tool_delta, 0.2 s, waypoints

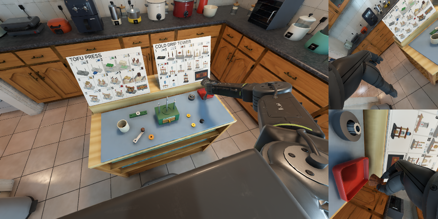R 326 577 630, 63 64 43, -57 0 82, 7, tips 12 26 104, 13 53 105, 6 38 52, -9 36 47, -19 36 42. L -546 277 45, 0 100 0, 29 0 -96, 81, tips 13 10 103, 18 -89 104, 3 -89 105, -11 -90 102, -24 -88 86. Base. Head -17 54. Camera 1463, 0 81 58, 100 0 0

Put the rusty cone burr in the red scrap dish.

R517501508503499502493t501517494i503486495m500500500r501499501l500500500 L499501500500500500500 B500500500 E501500
